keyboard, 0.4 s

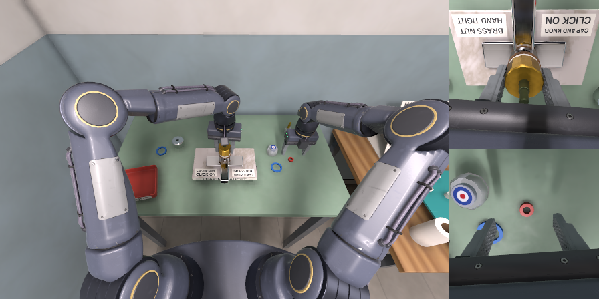R 296 632 478, 0 100 0, 100 0 0, 76. L -1 553 433, 0 100 0, -100 0 10, 46. Base. Head 0 52. Camera 693, 0 79 61, 100 0 0

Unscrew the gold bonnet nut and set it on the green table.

R> a29 r85 s4 L> r1 q46 x10
